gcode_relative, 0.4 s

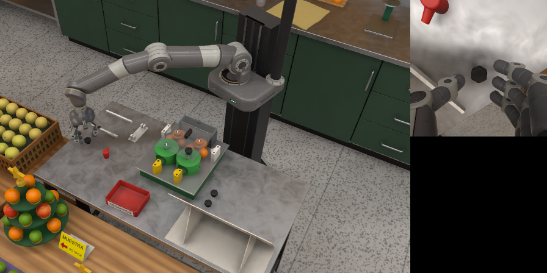R 696 -377 58, 0 0 -100, 89 -46 0, 45, tips 0 -35 176, 30 32 178, 0 33 179, -30 32 178. Base. Camera 1384 1008 1572, -52 -46 -72, -69 72 4

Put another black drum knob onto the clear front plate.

G91 G1 X1.0 Y0.5 Z-21.6 A0.1 B-0.3 C-0.7 S44.9
